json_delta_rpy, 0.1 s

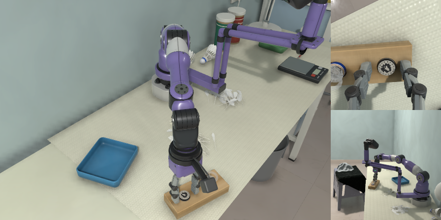R 346 334 793, 3 8 -100, 94 -34 0, 39. Camera 685 566 1357, -59 -52 -62, -66 75 1

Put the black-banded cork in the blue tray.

{"arm": {"grip": 0.27}}
